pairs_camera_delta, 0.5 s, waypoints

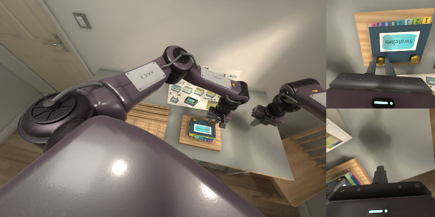R 494 83 643, 0 52 85, 85 45 -28, 0. L 295 82 708, 0 52 85, -94 -29 18, 23. Base. Head 39 58. Camera 753, 0 -53 -85

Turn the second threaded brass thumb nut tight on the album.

R: position x=+0 y=+0 z=+0 | L: position x=+0 y=+1 z=+1 rotation rx=+0.1 ry=+35.1 rz=+57.0 grip=-23 | base forward=+0 left=+0 turn_left=+0.0
